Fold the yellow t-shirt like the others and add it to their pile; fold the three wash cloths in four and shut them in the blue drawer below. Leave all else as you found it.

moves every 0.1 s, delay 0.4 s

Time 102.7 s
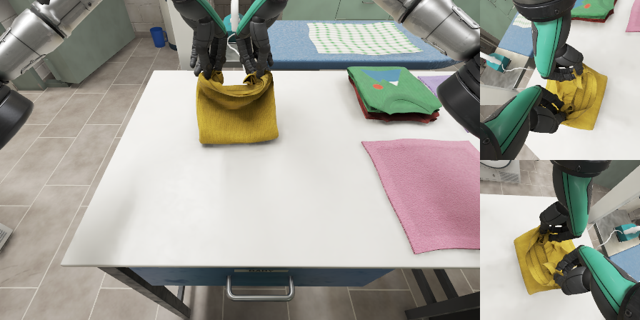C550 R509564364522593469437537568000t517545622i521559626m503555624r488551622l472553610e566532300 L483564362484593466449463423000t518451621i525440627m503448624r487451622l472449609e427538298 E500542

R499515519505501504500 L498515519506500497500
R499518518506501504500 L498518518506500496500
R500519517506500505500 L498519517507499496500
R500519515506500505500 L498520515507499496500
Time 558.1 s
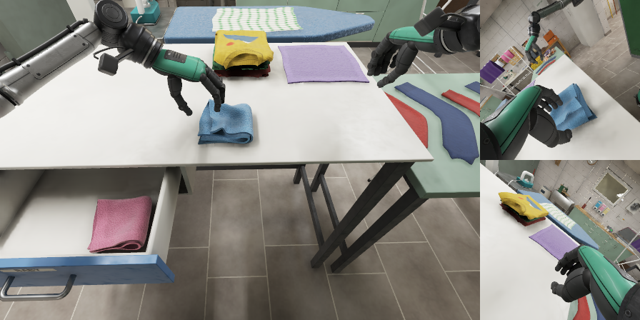C550 R578569371489598519482480596022t515528624i521565626m504565626r488567622l472569609e620541261 L479583358521598500402521499053t515487624i521419625m504419625r487418621l473416609e406550288 E500542

L499513500t500501500
L499511499
L500506499
Lt500498500i500502500m500502500r500502500l500503500
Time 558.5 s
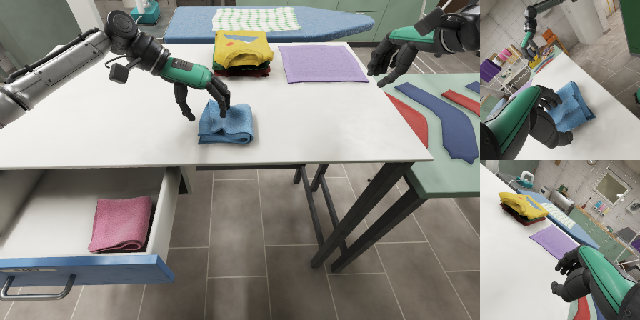C550 R578569371489598519482480596022t515528624i521565626m504565626r488567622l472569609e620542261 L481588358519598500402519499061t515491624i521415625m504415625r487415621l473413609e407552288 E500542

Lt500494500i500503500m500501500r500506500l500507500
L501501500t501487499i500507500m500503500r500506500
L501501500500500499500t502475496i500513499m500507499r500505500l500504500
L501500500500500498500t502474495i500516499m500509499r500504500l500503500
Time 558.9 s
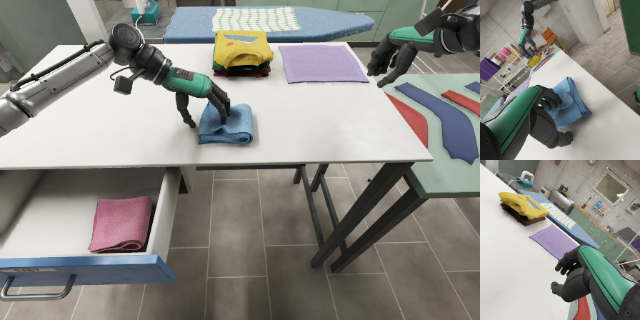C550 R578569371489598519482480596022t515528624i521565626m504565626r488567622l472569609e620542261 L480592358520598500402520499062t515492624i521415625m504415625r487414621l473412609e407553288 E500542

L501500500500500498500t502469490i500521496m500513498r500507500l500506500
L501500500500500498500t501482494i500515497m500511499r500508500l500508500
L501501500500500497500t500496500i500508499m500508500r500509500l500509500
L501501500500500497500t500503502r500507500l500507500
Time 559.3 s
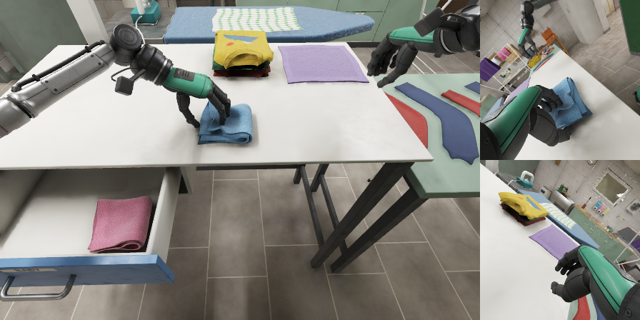C550 R578569371489598519482480596022t515528624i521565626m504565626r488567622l472569609e620542261 L481592358520598500402520499043t516478623i521422625m504419625r487420622l473419609e407554288 E500542

L502501500500500497500t499507503i500502500m500501500r500503500l500503500
L502501500500500497500t499511504i500498501m500500501l500499500
L502501500500500496500t499514504i500495501m500499501r500498500l500497500
L502501500500500496500t499510503i500498501m500500501r500501500l499500500
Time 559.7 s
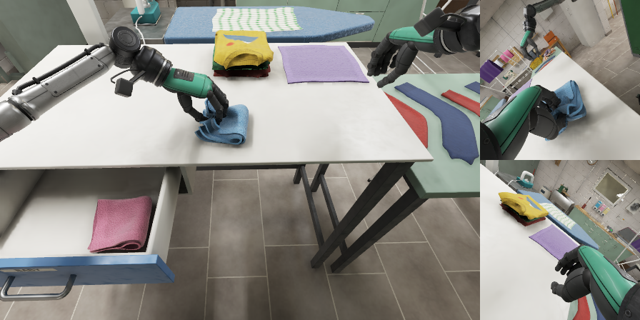C550 R578569371489598519482480596022t515528624i521565626m504565626r488567622l472569609e620542261 L482592358524597500403524499009t517457618i521435624m504431624r487429622l473428609e407555287 E500542

L502501500500500495500t500502501m500499501r500504500l500505500
L502502500500500495500t501492498i500504499m500501500
L502502500500500494500t502479493i500510497m500504498r500503500
L503502500500500494500t503469487i499516495m500508497r500502500
